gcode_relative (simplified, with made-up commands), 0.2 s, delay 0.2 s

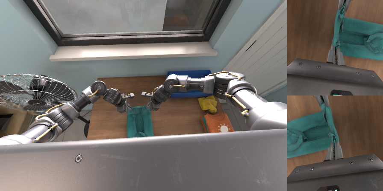R 431 -53 108, 3 35 -94, 100 -1 4, 4. L 427 76 108, 3 -36 -93, -100 0 -4, 5. Base. Camera 115 -3 854, 48 -3 -88, -6 -100 0

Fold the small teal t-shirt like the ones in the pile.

T1 G91 G1 X-20.8 Y-0.7 Z6.9 A0.7 B-2.0 C0.4 S0.9
T2 G91 G1 X-19.9 Y-0.5 Z6.7 A-0.6 B-2.0 C0.0 S1.8
